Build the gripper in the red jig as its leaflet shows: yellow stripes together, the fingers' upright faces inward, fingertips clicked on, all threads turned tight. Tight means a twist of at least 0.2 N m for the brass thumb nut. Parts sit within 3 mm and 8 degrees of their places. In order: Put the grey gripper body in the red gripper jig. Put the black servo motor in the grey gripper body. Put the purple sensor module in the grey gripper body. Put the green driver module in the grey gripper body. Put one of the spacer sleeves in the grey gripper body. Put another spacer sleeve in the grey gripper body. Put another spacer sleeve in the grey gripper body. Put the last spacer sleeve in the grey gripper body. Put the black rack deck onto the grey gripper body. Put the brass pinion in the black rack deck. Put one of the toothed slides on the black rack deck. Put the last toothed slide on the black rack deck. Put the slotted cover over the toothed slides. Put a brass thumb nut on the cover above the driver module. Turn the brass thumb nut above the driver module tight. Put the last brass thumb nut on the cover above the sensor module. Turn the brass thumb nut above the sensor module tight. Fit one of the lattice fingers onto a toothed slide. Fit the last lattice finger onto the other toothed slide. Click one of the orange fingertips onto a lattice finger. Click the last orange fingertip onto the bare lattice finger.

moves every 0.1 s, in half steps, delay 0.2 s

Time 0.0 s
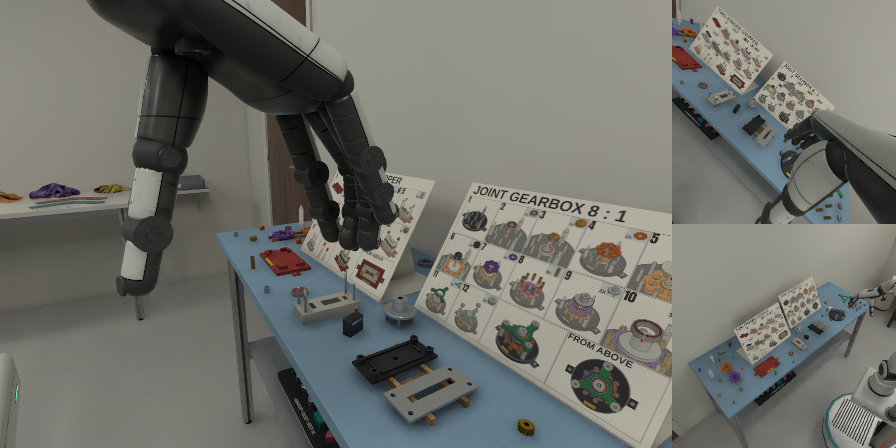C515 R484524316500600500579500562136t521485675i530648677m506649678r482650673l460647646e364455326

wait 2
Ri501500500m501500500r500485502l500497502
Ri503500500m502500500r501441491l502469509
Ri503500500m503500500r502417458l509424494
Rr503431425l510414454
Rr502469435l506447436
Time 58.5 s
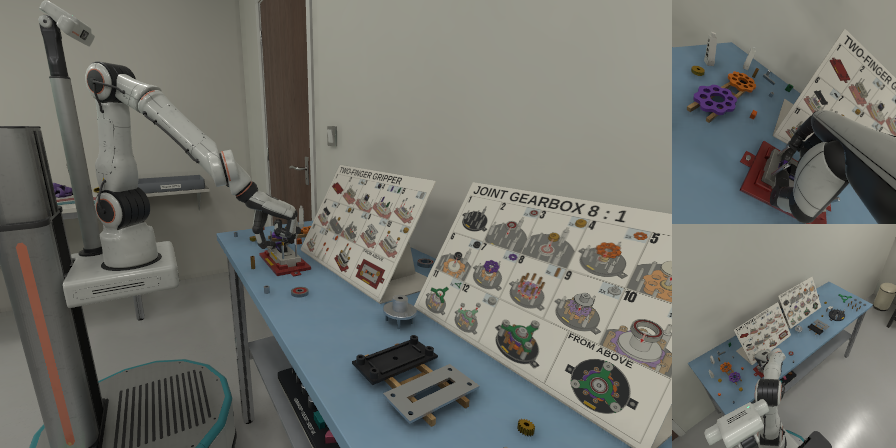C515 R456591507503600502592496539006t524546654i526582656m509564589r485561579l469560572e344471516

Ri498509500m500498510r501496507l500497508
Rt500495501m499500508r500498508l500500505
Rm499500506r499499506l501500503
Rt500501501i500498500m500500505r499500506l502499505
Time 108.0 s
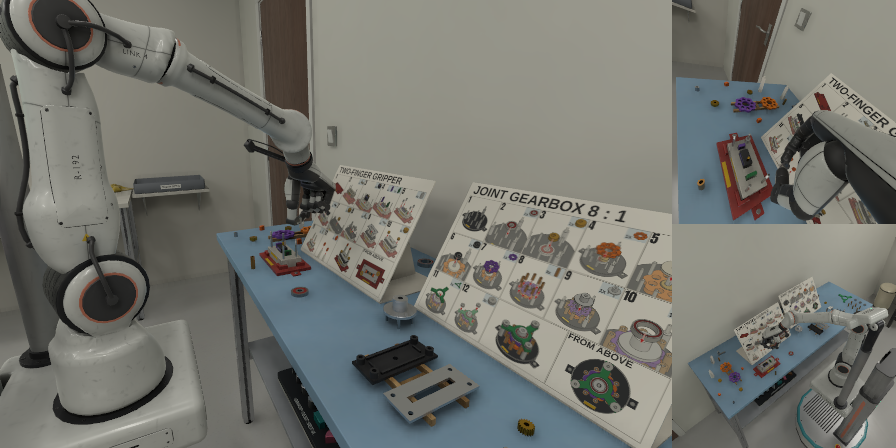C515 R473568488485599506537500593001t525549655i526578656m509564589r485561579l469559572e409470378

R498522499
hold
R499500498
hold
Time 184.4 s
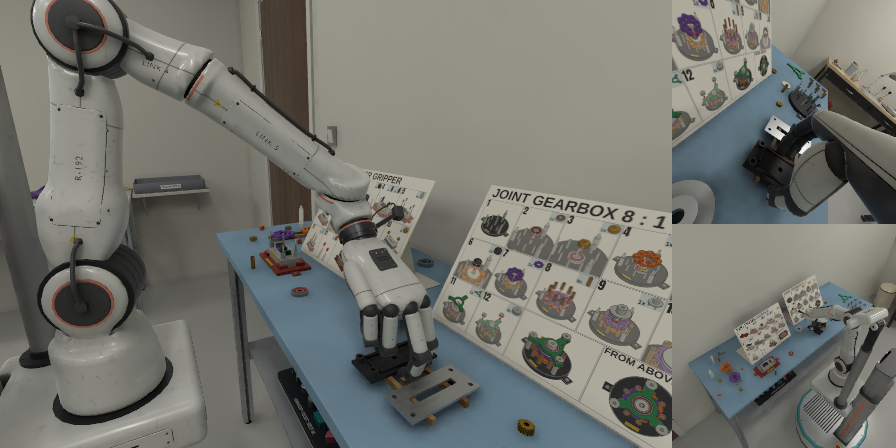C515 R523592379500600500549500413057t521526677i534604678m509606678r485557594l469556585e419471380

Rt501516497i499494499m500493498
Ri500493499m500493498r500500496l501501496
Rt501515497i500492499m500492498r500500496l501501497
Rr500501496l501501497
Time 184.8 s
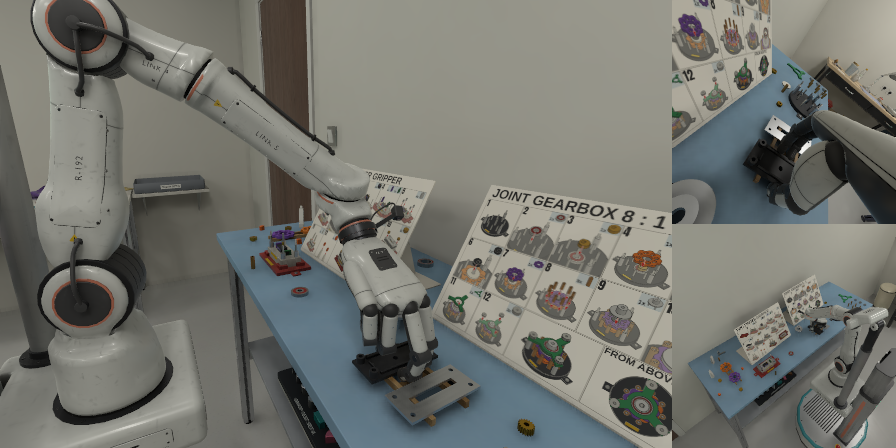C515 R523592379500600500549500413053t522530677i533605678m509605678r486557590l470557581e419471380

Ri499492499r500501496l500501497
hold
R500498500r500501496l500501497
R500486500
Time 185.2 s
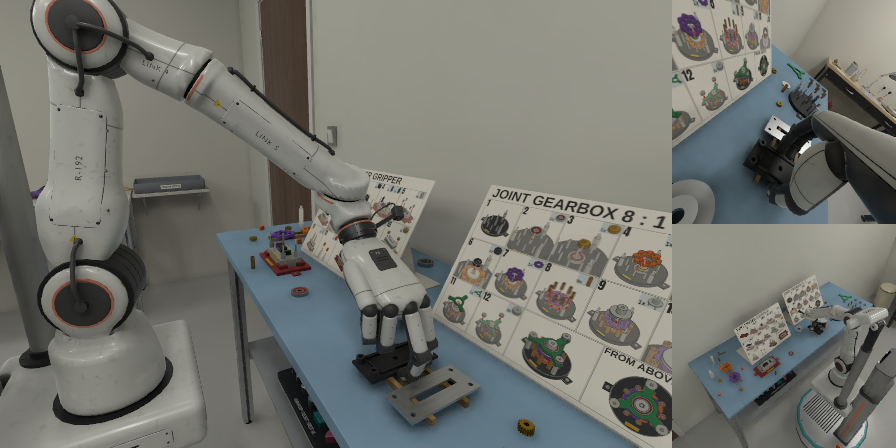C515 R523592379500600500549500413053t522530676i534605678m509605678r486558585l469558577e419471380

R498468501r500501496l500501497
R495454505500498500500
R490450517500494500500r500502498l500500498
R479444543501486502500
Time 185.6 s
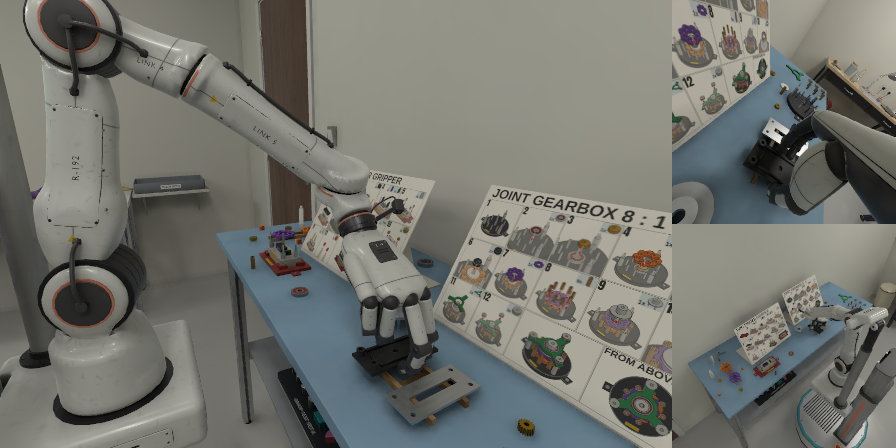C515 R523587379500600500549500413053t522530676i534605678m509605678r486559580l469559573e416471379

R466440570501478502500
R457438589501470502500
R451442597501466504500
R448446602503464503500
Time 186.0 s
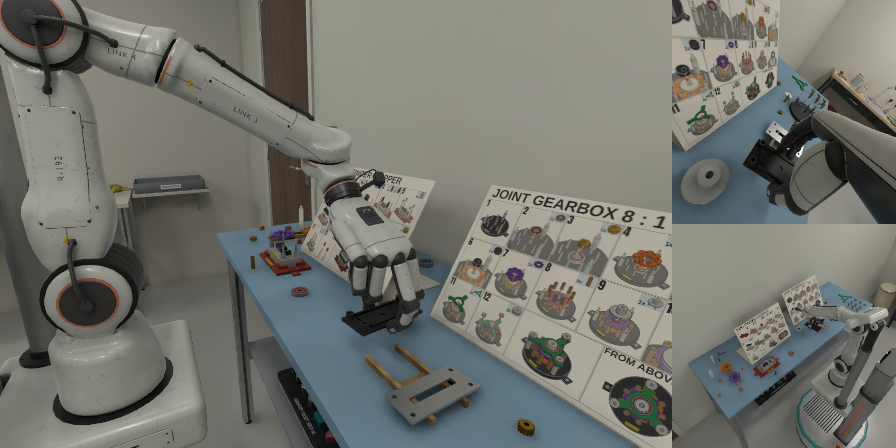C515 R516574393500600499562499422053t522530676i534605678m509605678r486560580l469559572e405470375

R447450605503464503500
R445452607503462503500
R447454605503460503500
R447458605505458503500
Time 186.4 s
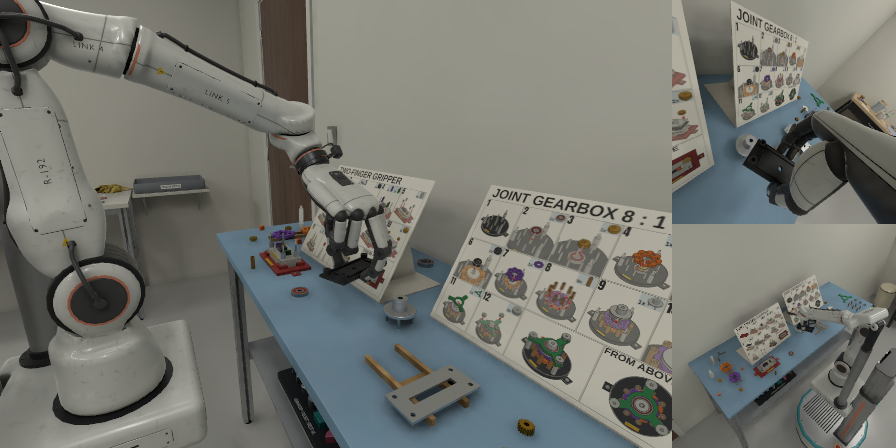C515 R504563416500600499581499441053t522530676i534605678m509605678r486560580l469559572e398471368

R446464603505458503500
R444468603505456503500
R443472606505454503500
R443480606506454500500
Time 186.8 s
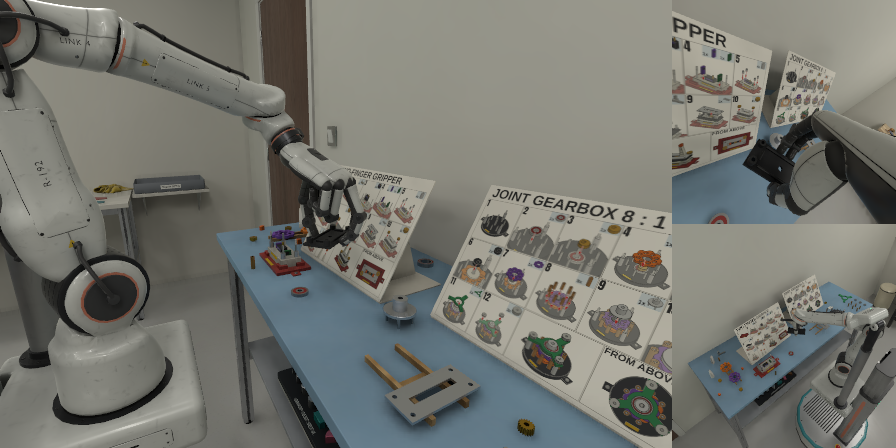C515 R494555435500600499594500465053t522530676i534605678m509605678r486560580l469559572e397472364

R443488608506454500500
R441496608505456503500
R441506608505456503500
R442512610504458501500
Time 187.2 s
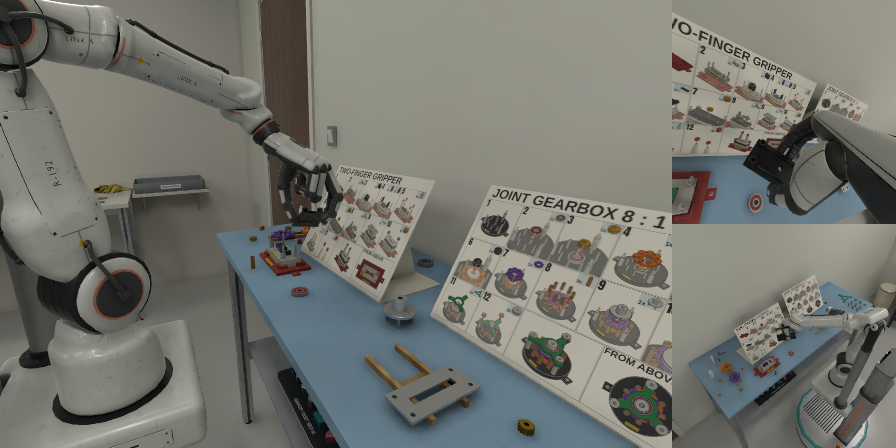C515 R480552461500600500600500502053t522530676i534605678m509605678r486560580l469559572e401472363

R441520608502462501500
R443532608502464501500
R446542601502466501500
R457552581502472501500
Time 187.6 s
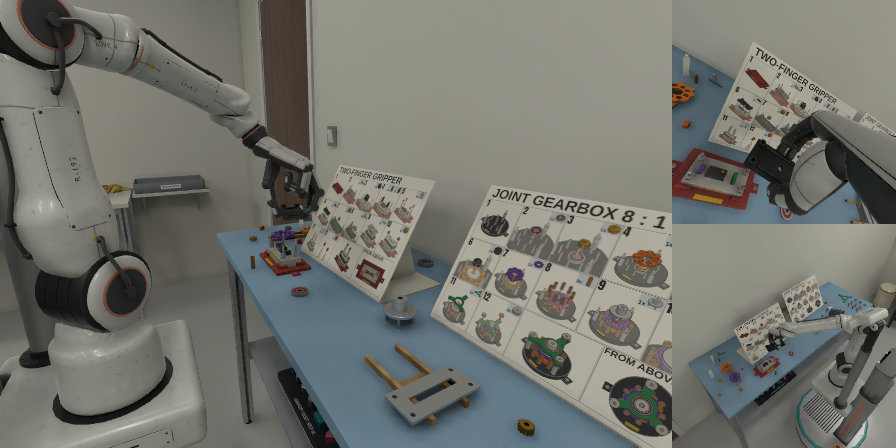C515 R468555482500600500596500527053t522530676i534605678m509605678r486560580l469559572e405471370

R472558556502482501500
R484554530504490501500
R495542510504496501500
R500522500t500514498m499492498r499501499
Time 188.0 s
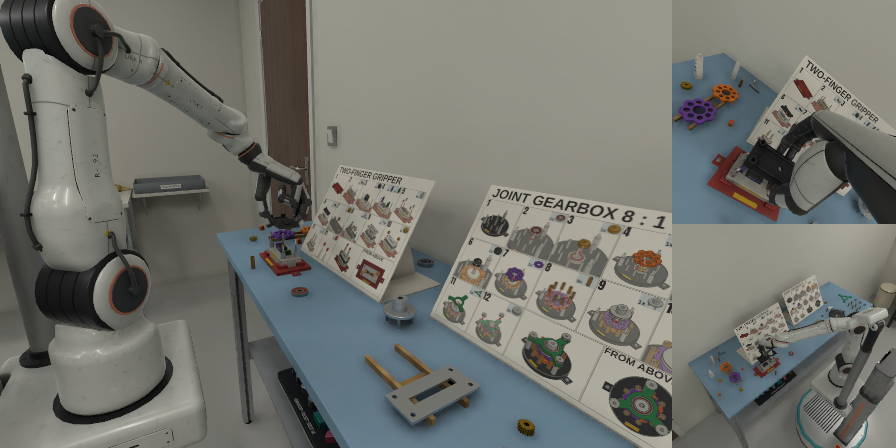C515 R460567498501600498590500544053t522530676i534605678m509605678r486560580l469559572e409471382

hold
R500500500
R499500498
hold
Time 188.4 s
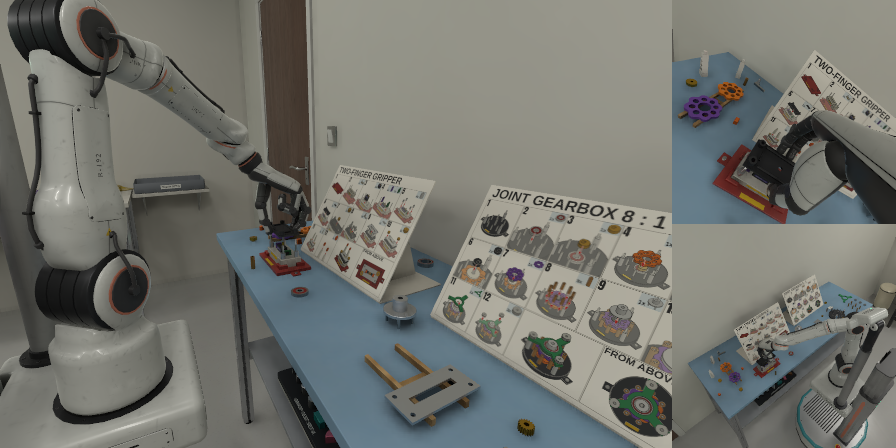C515 R459571498500600500589500545053t521530677i534604678m509604678r486561579l469559572e409471384

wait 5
R501500498
R501504498
R501506498499500502500
R501506498
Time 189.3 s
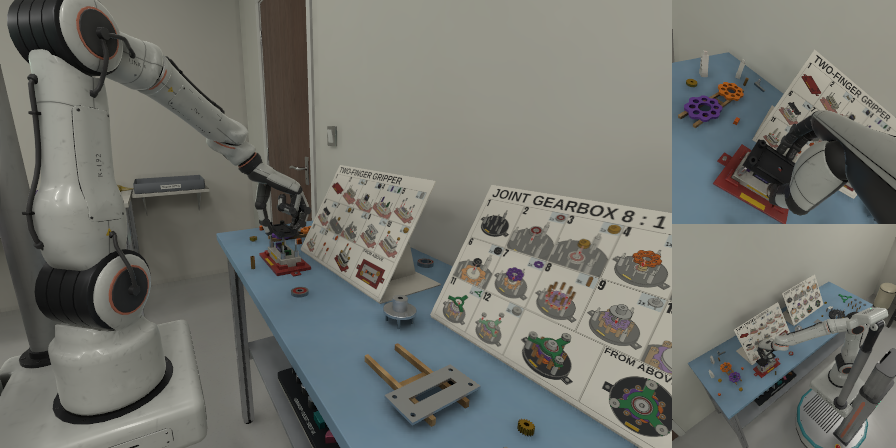C515 R459571498500600500589500545053t521530677i534604678m509604678r485561579l469559572e409471384

R501506498
R501504496
R499504498
R499502498
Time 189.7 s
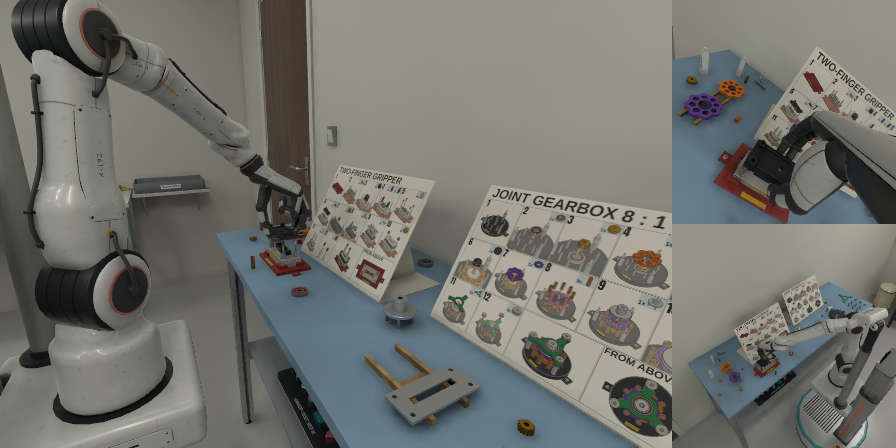C515 R460573498499600499589501545053t521530677i534604678m509604678r485561579l469559572e410471385

R499502498
R501502498
R501504498
R499504498
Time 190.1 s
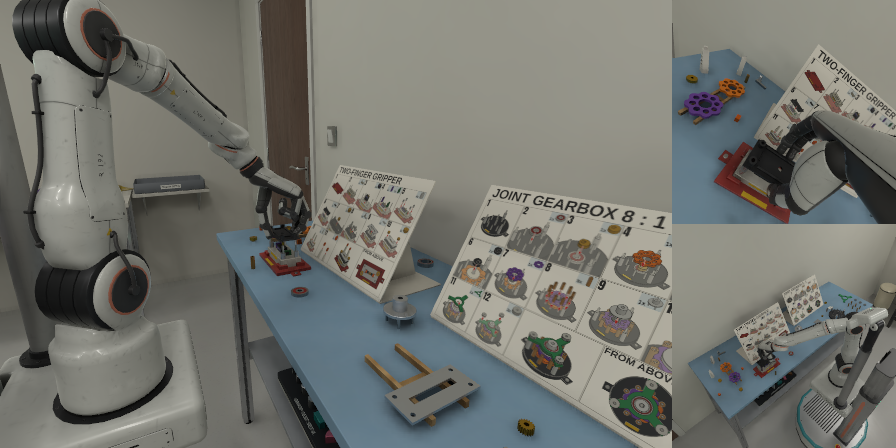C515 R459574498499600499589501545053t521530677i534604678m509604678r485561579l469559572e410471385

R499504498
R499504498
R501504498
R499502498
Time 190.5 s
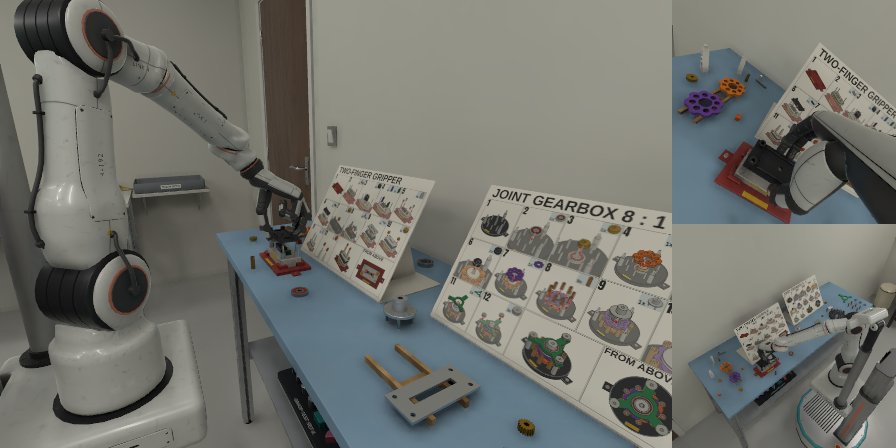C515 R459575498499600500589501545053t521530677i534604678m509604678r485561579l469559572e410471386

R499502498
R499502498
R501504498
R501506498
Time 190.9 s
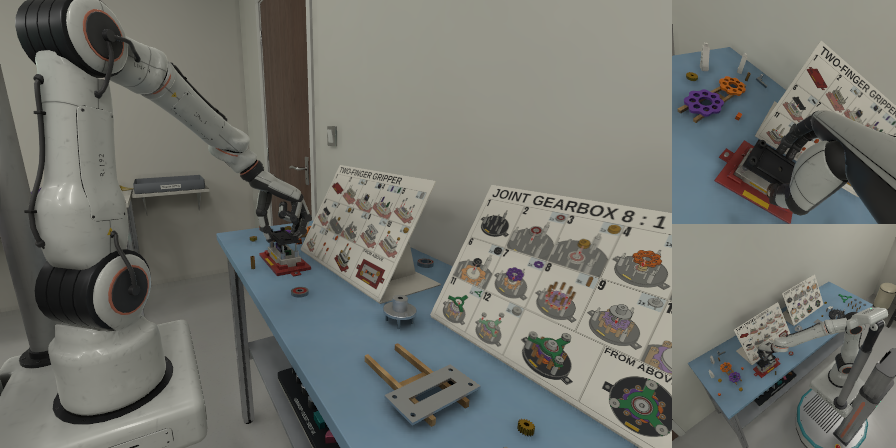C515 R459577498499600499589501545053t521530677i534604678m509604678r485561579l469559572e410471386

R499508498
R499508498
R499508498
R501510498
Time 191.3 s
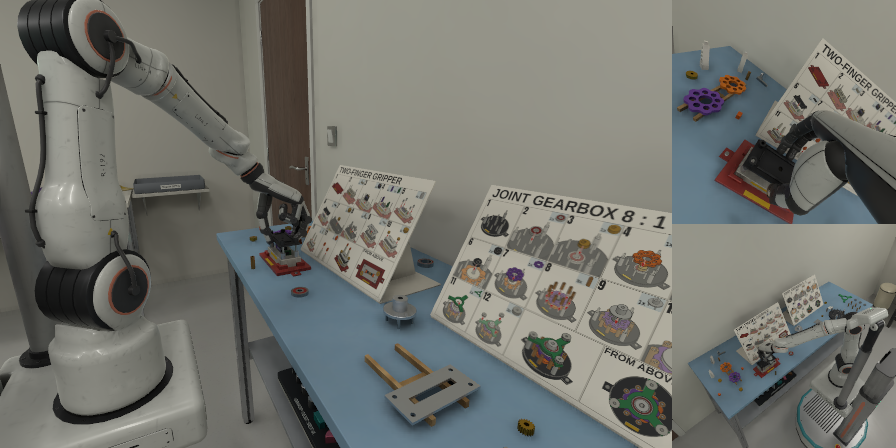C515 R459578498499600500589501545053t521530677i534604678m509604678r485561579l469559572e410471387

R501510498
R499508498
R499506498
R499506498
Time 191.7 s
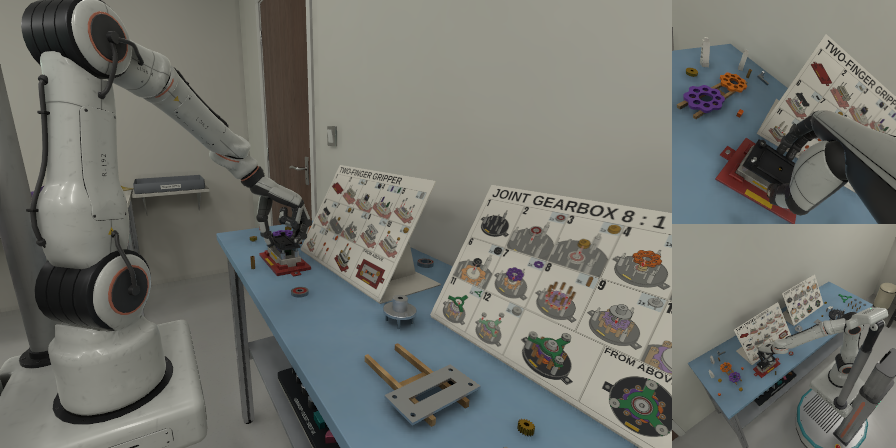C515 R460581498499600499589501545053t521530677i534604678m509604678r485561579l469559572e411471388

R501504498
R499502498
R499502498
R499502498
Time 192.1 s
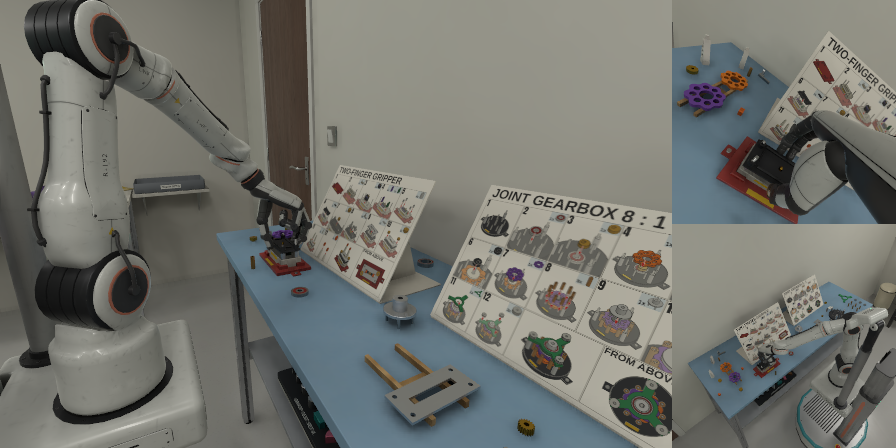C515 R460582498499600499589501545053t521530677i534604678m509604678r485561579l469559572e411471389

R501502498
hold
hold
hold
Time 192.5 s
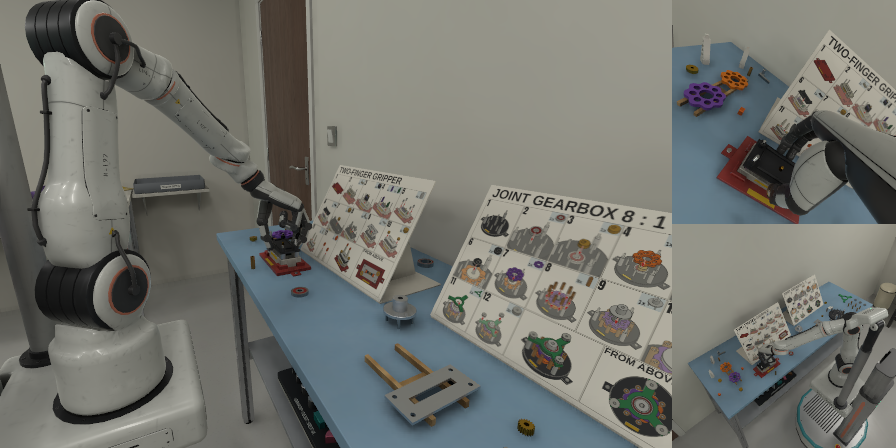C515 R460583498499600500589501545053t521530677i533604678m509604678r485561579l469559572e411471389

Rt501511498i500495499m500495499
Rt500503500i500499500m500498500
Rt500499500i500501500m500501500
R499500498t500499500i500502500m500501500
Rt500498500i500502500m500502500
Rt500498500i500502500m500503500
Rt500494500i500505500m500506500r500499502l500499502
Rt500496500i500504500m500504500r500498506l501498505
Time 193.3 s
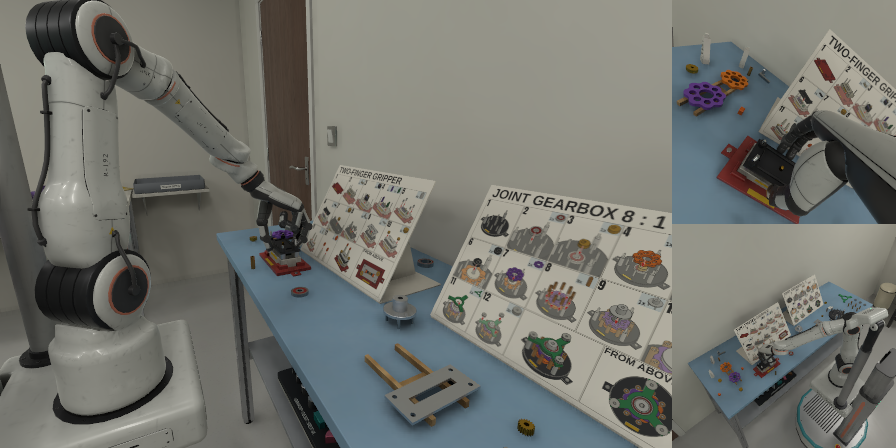C515 R459583498499600499589501545058t521527677i534606678m509606678r485561579l469559572e411471389

Ri500502500m500501500r500498505l502496506
Rr500498508l501498507
Rr500500506
Rr500500505l501500505
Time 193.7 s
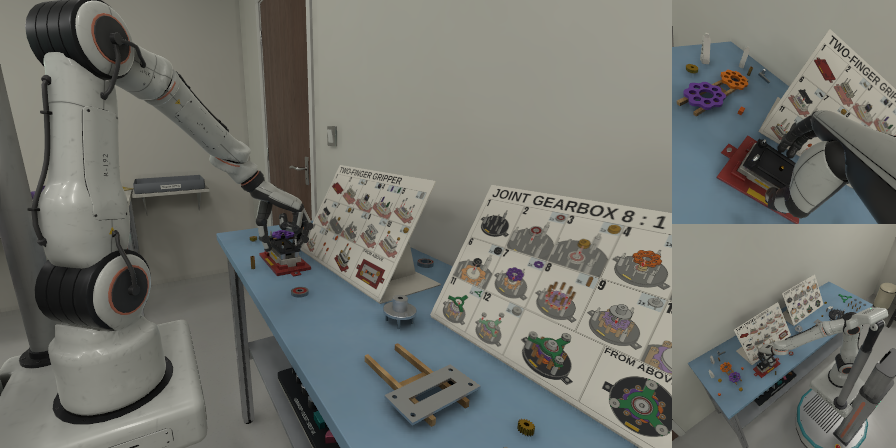C515 R459583498499600499589501545066t521523677i534610678m509610678r486559585l469556578e411471389

Rr500500503
Rr500500503l501500502
Rr500499502l500500501
R499496498r500499502l500500501
R499486498
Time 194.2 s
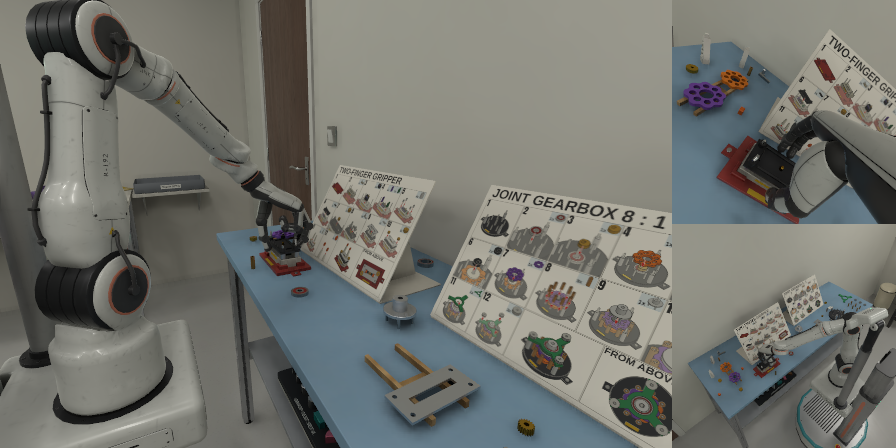C515 R459583498499600500589501545066t521523677i534610678m509610678r486558592l470555584e411471389

R499472498
R501454498
R501446496
R499448496
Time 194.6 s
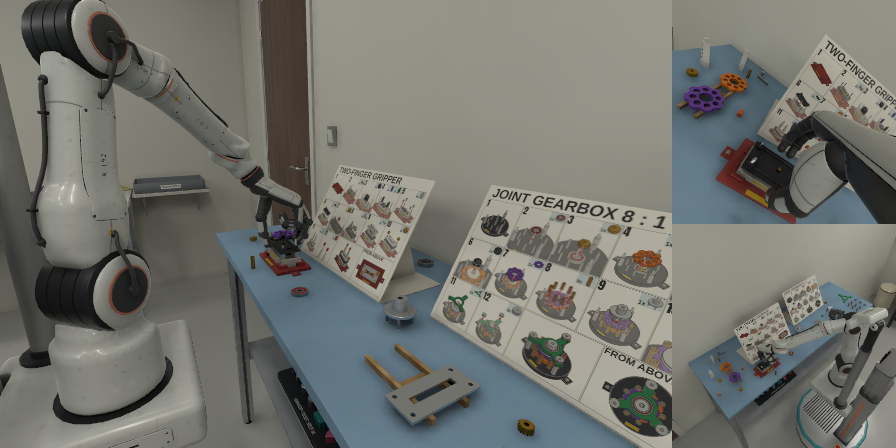C515 R459578498499600500589501545066t521523677i534610678m509610678r486557594l470555585e410471387

R499460498
R500478500
hold
hold
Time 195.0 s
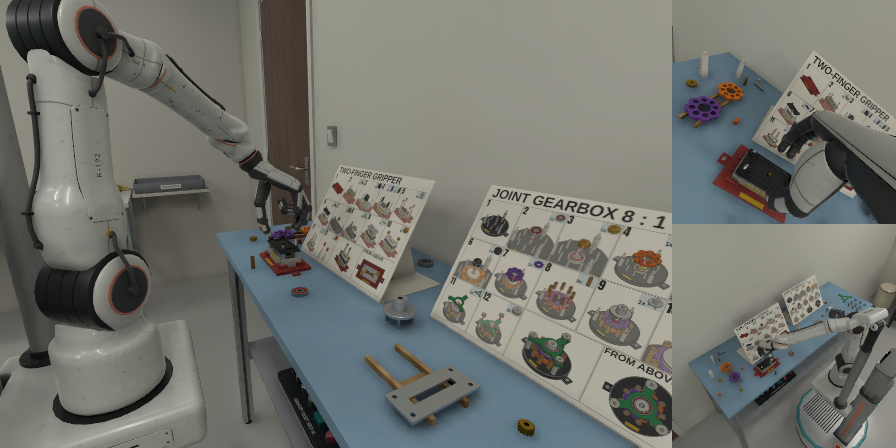C515 R459569498499600500590501545066t521523677i534610678m509610678r486557594l470555585e409471383

hold
Rt500499500i499503501m500499499
Rt500490501i497513502m499484493
Rt500476501i493526501m498460466
Rt501469499i492527499m499459446
Rt501474497i492523496m503474443
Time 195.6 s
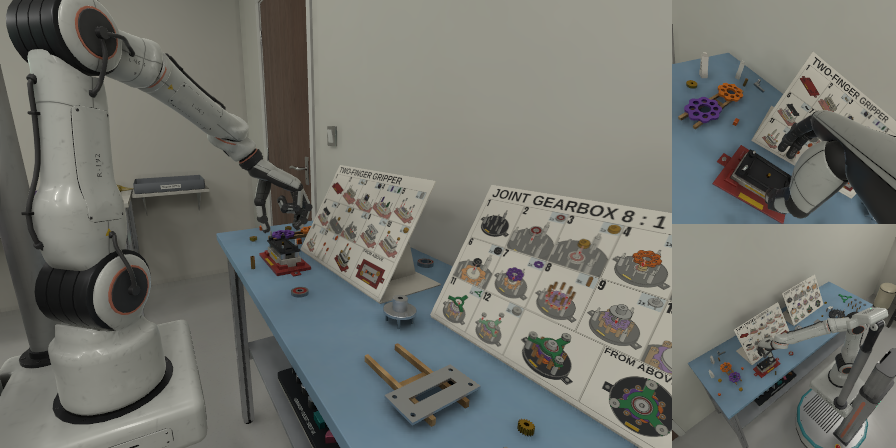C515 R459569498499600500589501545069t521520677i533615679m508605676r486557594l470555585e409471384

Rt500484497i494513496m502493469
Ri497506498m501496488
Rm500499493
Rm500499494
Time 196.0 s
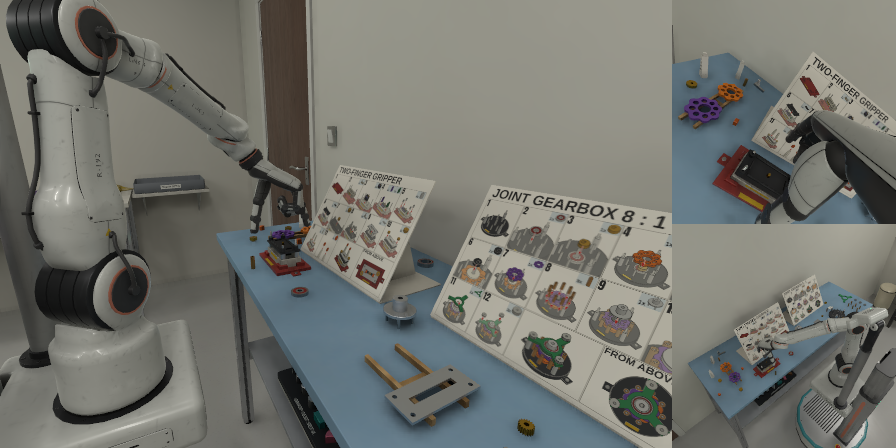C515 R459569498499600499589501545099t521485675i522648676m509563612r486557594l470555585e409471384

hold
hold
hold
hold
hold
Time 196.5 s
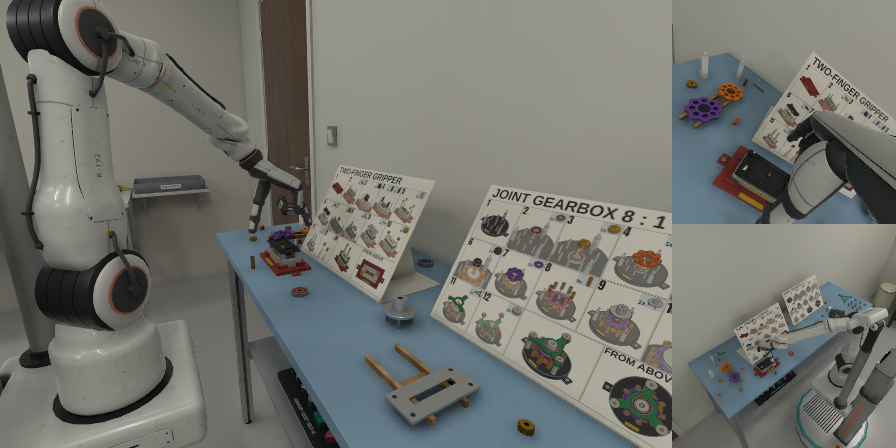C515 R459569498499600499589501545099t521484675i522648676m509562605r486557594l470555585e409471384

hold
R513498480t501507502i500492502
R526496459t501513502i500486502
R543492434501502502500t500516501i500484501
R554490414t500512500i500488500
R567490400499504502500t500509500i500489500
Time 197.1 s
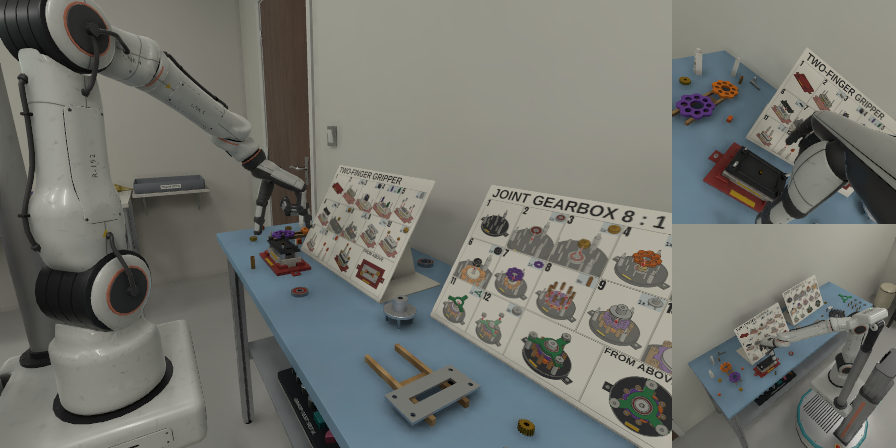C515 R463569493499600500589501545084t522494677i522636678m509562605r486557594l470555585e409470380

R573490392t500511500i500488500
R573490390498504501500t500512500i500489500
R572488388498506499500t500510500i500489497
R573488390498506499500t500509499i500488489
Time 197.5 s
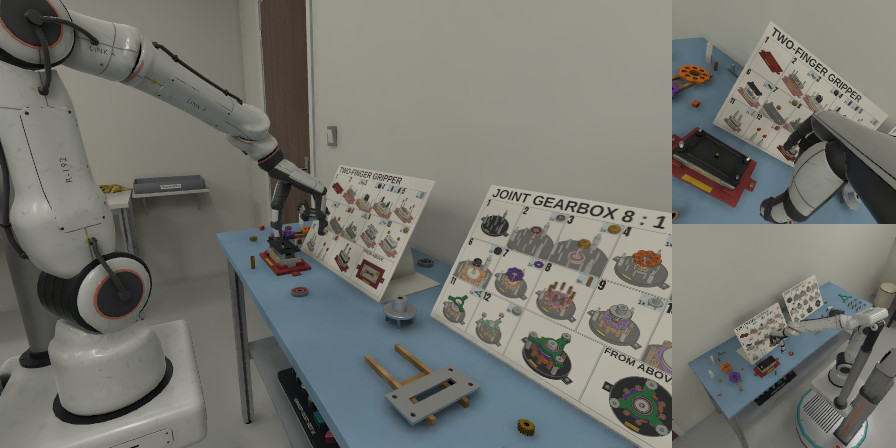C515 R478567471497600500590503543061t522509677i522621678m509562605r486557594l470555585e403471369

R574488389498506499500t500509495i501488482
R574488389498508499500t500510489i502489482
R574488389497508497500t501510483i502490490
R574490387497508497500t500504490i501497497
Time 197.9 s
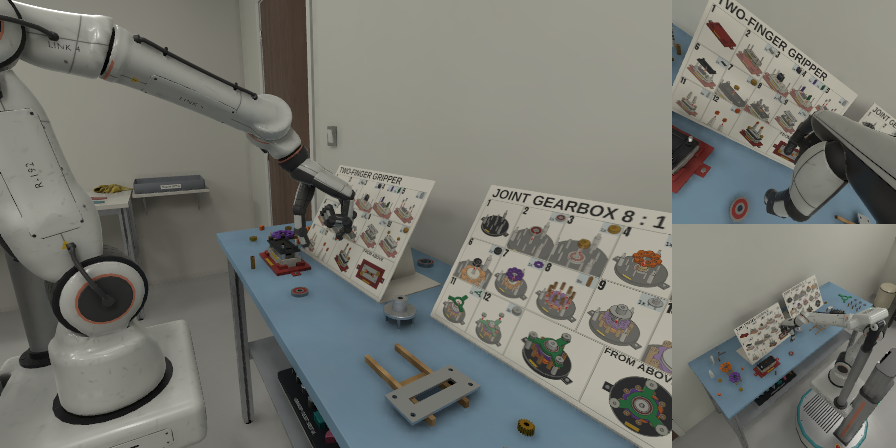C515 R494564448496600500592504539039t522522674i523603663m509562605r486557594l470555585e394472364

R572490388499508496500t500504490i500496500
R572494388498508494500t501508494i500497500
R571498390496508495500t500501500i500498499
R572502388497506497500t500503500i501496498m500500498r500500498l501500498
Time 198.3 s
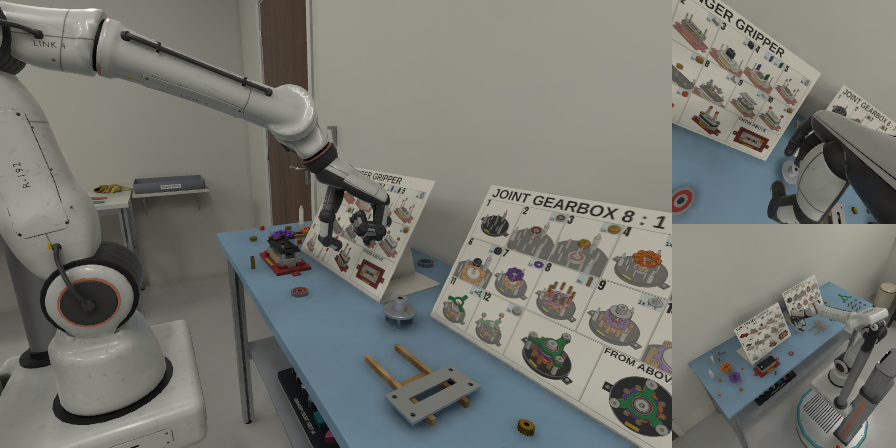C515 R512562421498600501594502533025t523532657i524596657m509562605r486557594l470555585e390472370

R572504388497504497500t501501498i500499500m500501500r500500501l501500500
R570510388497504497500t501503496m500500501r500500501
R568510389498504499500r500500501l500500501
R570512387498504499500t500502499
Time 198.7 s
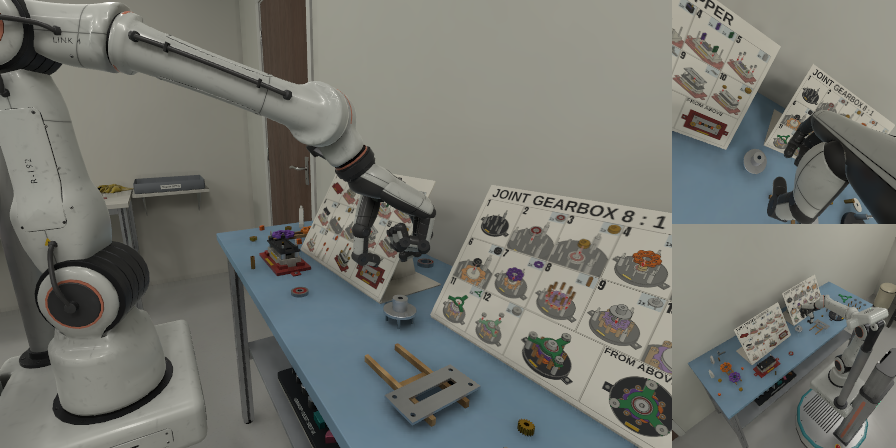C515 R526563400499600501595500530022t523535656i524594656m509562604r486557593l470555584e396471375

R568516389t500504499i500497499m500500498r500500498l500500499
R570520387t501503500i500500499m500501500r500500499l500501500
R570524387498502499500i500501500r500500501l500500501
R567530391m500500501r500500501l500500501
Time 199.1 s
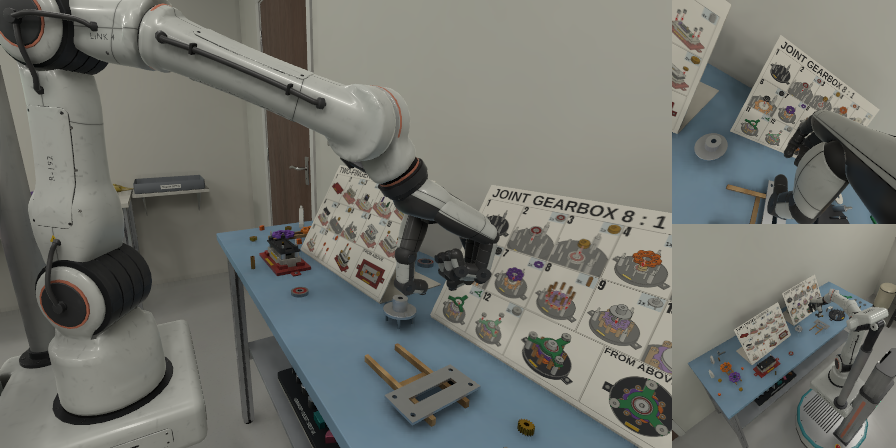C515 R541566376499600501596501529018t524538654i524593656m509562604r486557593l470555584e411470376

R562536397499502496500
R554544412
R543550432
R526548459
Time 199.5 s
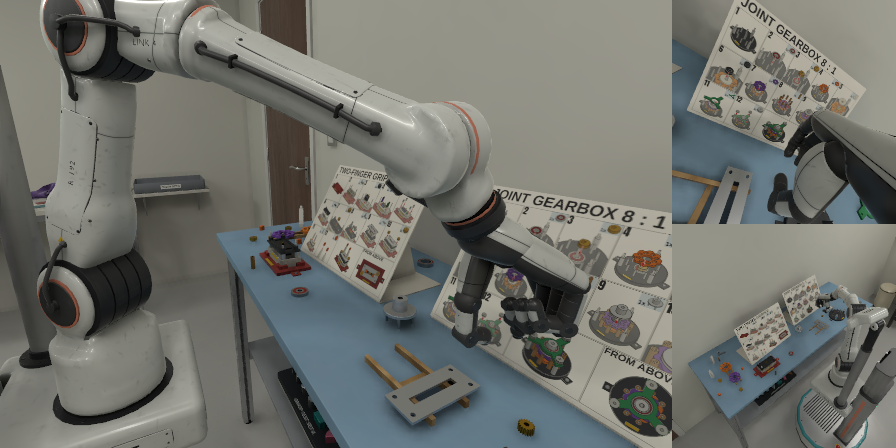C515 R556573352499600501596500528018t524539654i524595656m509562605r486557594l469555585e430474369

R510538485
R502520499
R501508502
hold
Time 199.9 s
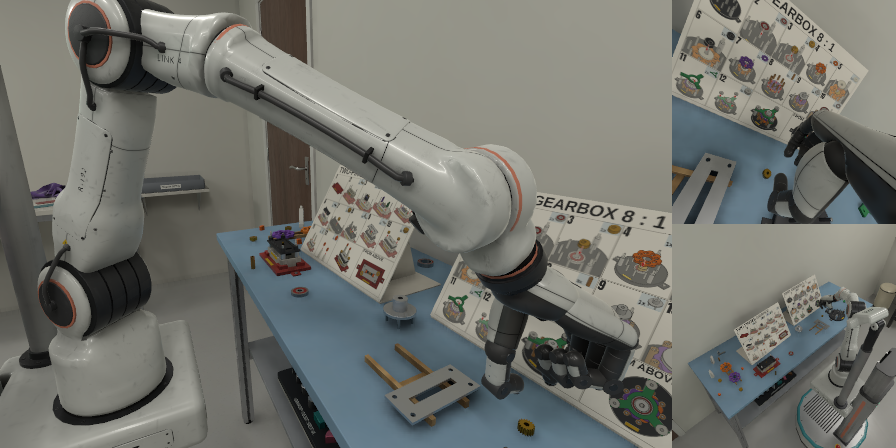C515 R560582345500600501596500527018t524539654i524595656m509562605r486557594l469555585e440478364

hold
hold
hold
hold
hold
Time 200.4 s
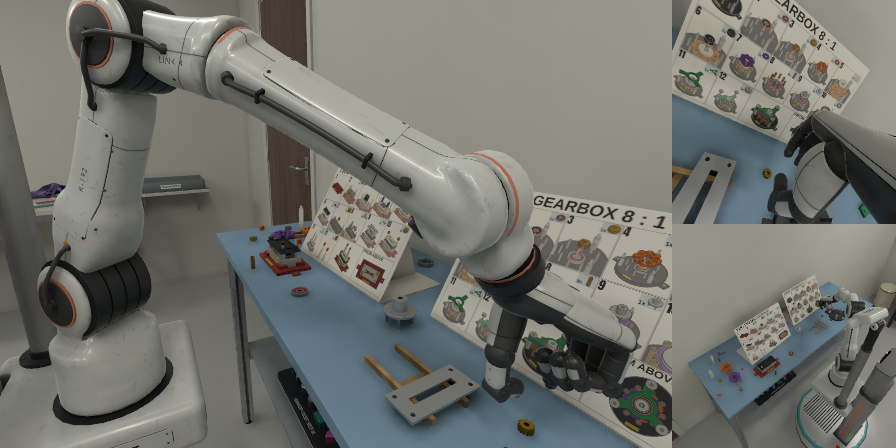C515 R561583345500600500596500527018t524539654i524595656m509562605r486557594l469555585e441478364

R497498503
hold
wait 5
R498516501
R498538501
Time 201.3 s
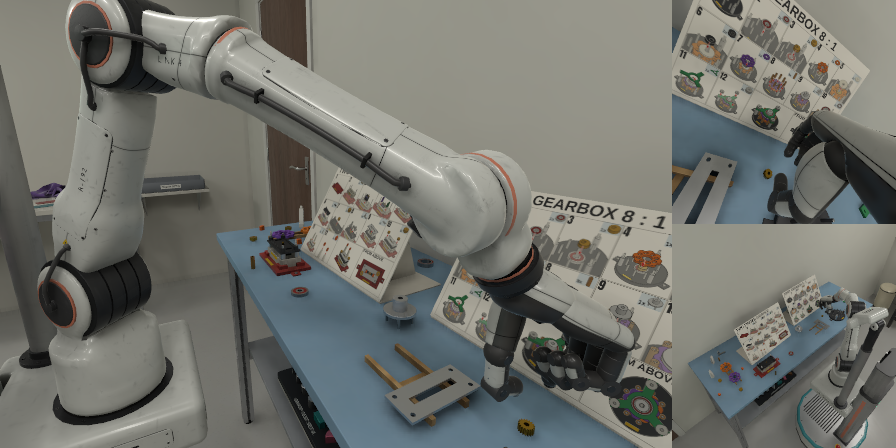C515 R561583345500600500596500527018t524539654i524595656m509562605r486557594l469555585e441478364

R499558502
R501562502498500501500
R498552501
R498534501
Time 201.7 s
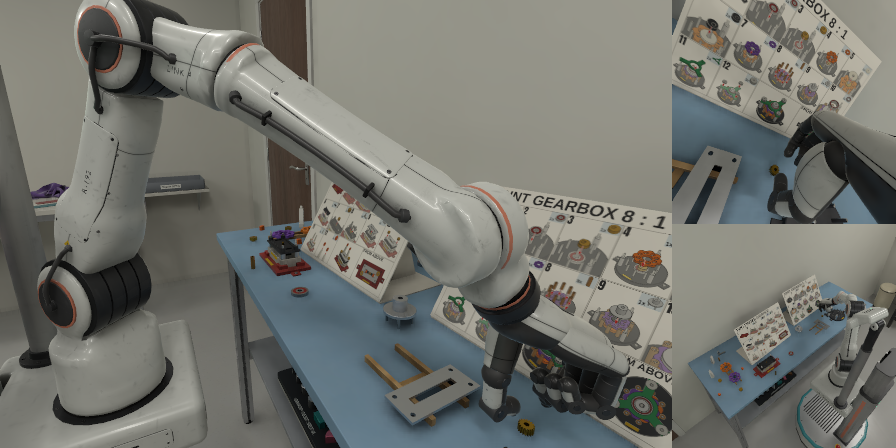C515 R561592345500600500596500527018t524539654i524595656m509562605r486557594l469555585e443479363

R498514501
R498504501
hold
R498498501
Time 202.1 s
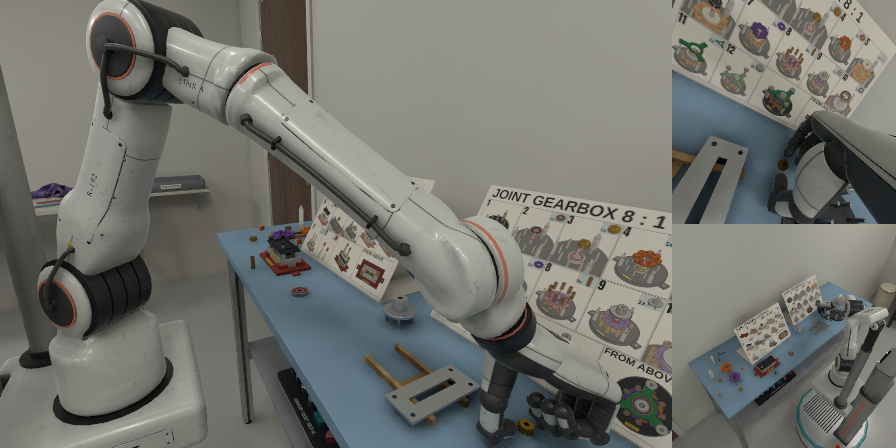C515 R561599345499600500596501527018t524539654i524595656m509562605r486557594l469555585e447481362

hold
R498502501
R498506501
R498508501
R498510501t500503501i500498501
Rt500508500i501493501
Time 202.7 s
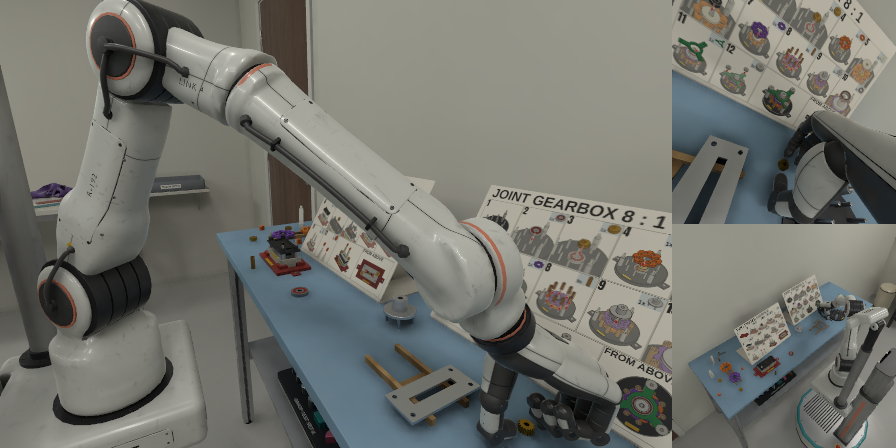C515 R561599345500600500596500527018t524539654i524594656m509562605r486557594l469555585e447481362

R496508501t500512500i501490501
Ri501490501
Ri500497501
R496510501t500493500i500501501
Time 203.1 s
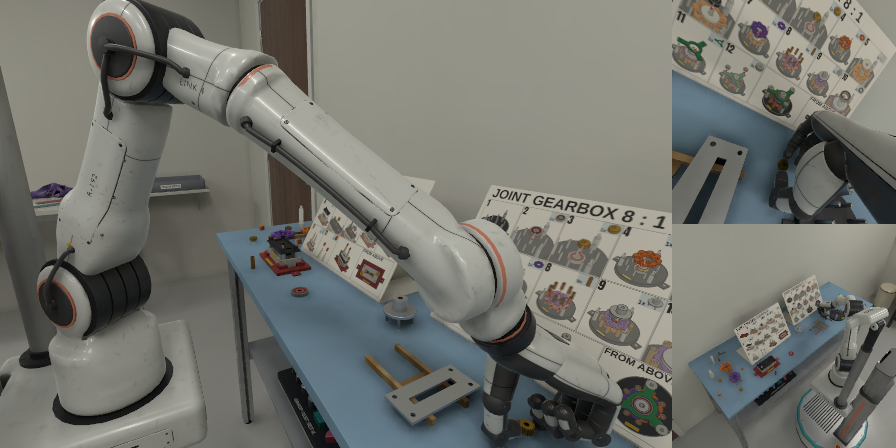C515 R561600345500600500596500527007t524546654i525588655m509562605r486557594l469555585e447481362

Rt500495499i500499500m500500498r500500497l501500497
Rt500497499i500499500m500499495r500500496l501501496
R494508502t500502500i500496500r500500496
Rm500500495r500500496l501501496
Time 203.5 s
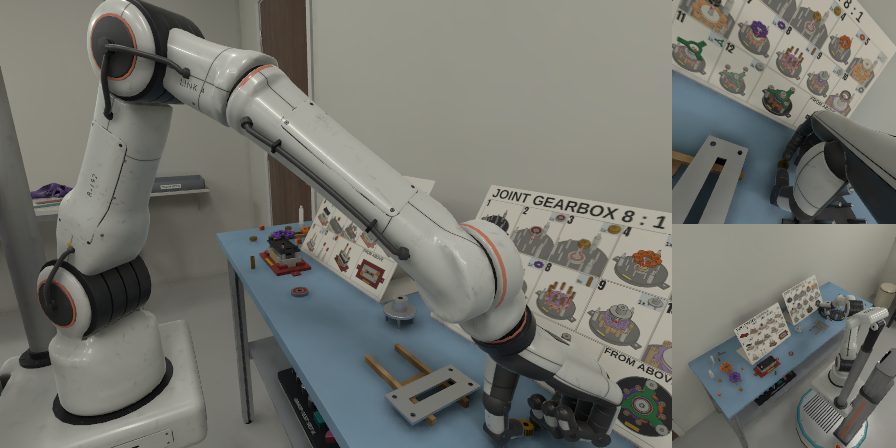C515 R561600345500600500596500527006t524546654i526584655m509562605r486557593l470555584e447481362

Rt500503500m500500495r500500496
Rr500501496l500501497
Rm500500496r500501496l500501497
R498498501500500500500t501503500i500498501m500501496r500501496l500501497
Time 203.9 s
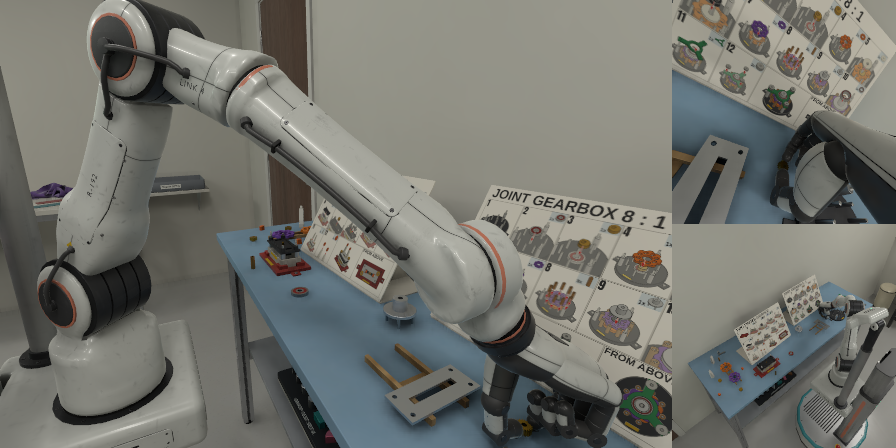C515 R561600345500600500596500527004t524546653i526582655m509561597r486557587l470557579e447481362

R498492501
R496486501t501503499i501497499m500502498r499502498l500501498
R497472503t500504499i501496498
R493460510i501495498m500501499r499502499
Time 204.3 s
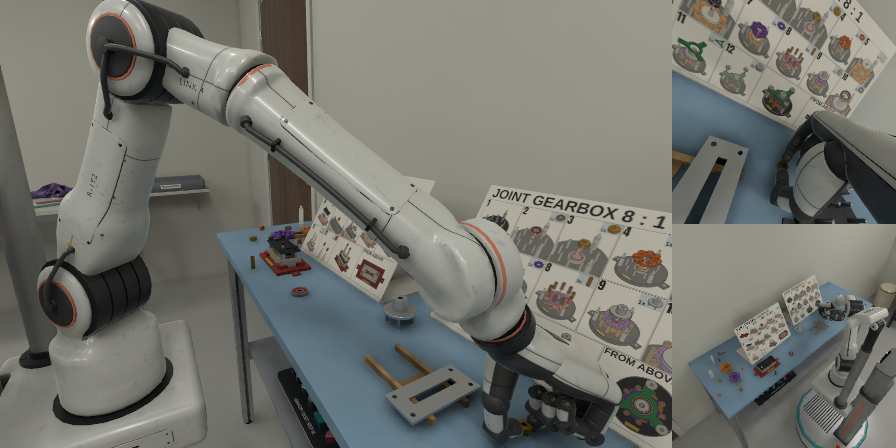C515 R561599345500600500596500527003t525547654i526582656m509562593r486558583l470558575e446481362

R482454530r500501499
R465452554501500502500
R452450578
R440448596
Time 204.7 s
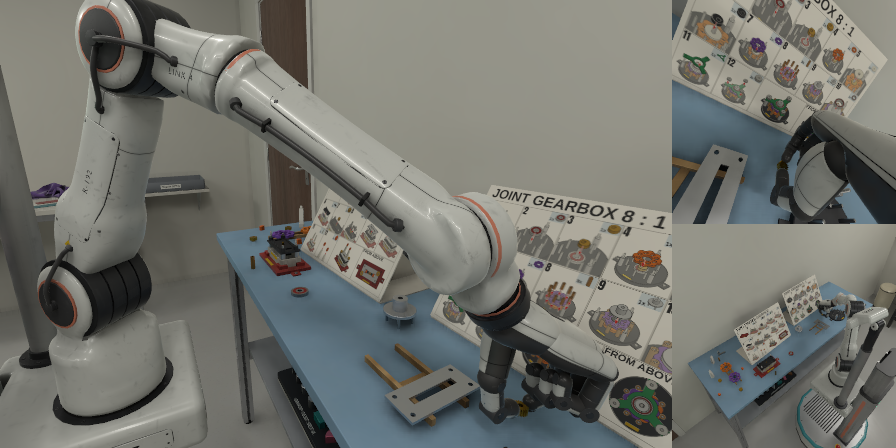C515 R559592348500600500596500527004t524547654i526581656m509563592r486560582l469559574e442478364

R435452606
R435456606501498502500
R435460606501496502500
R433460607
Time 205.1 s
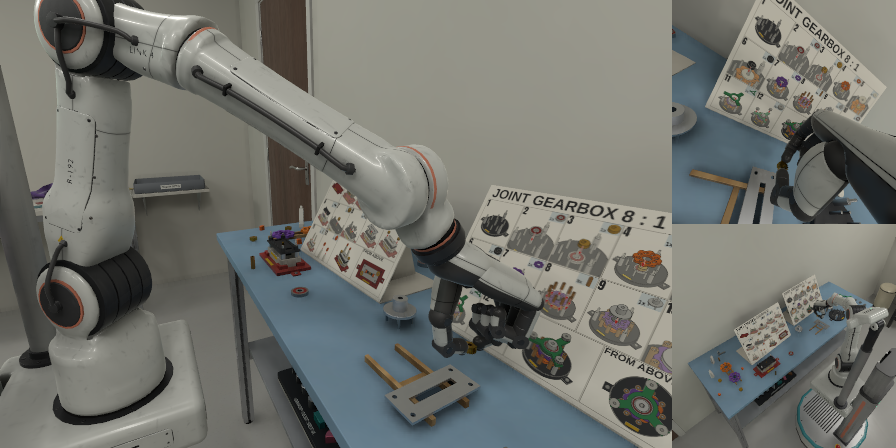C515 R547581367501600499596500527004t524547654i526581656m509563591r486560582l469559574e425472373

R433462607501496504500
R433462607501496504500
R433464607501494502500
R431466609501494502500
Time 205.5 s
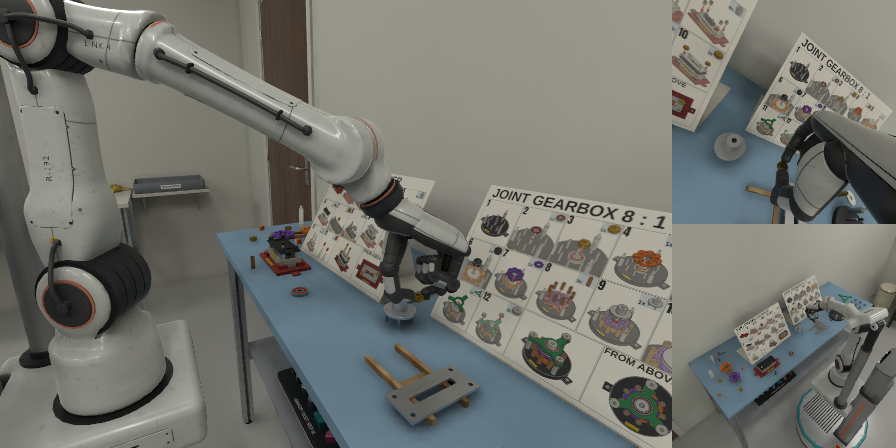C515 R533573390501600499596500529004t524547654i526581656m509563591r486560582l469559574e405470376

R431468607501494502500
R429470610502492501500
R429476608502490501500
R429482608502490501500
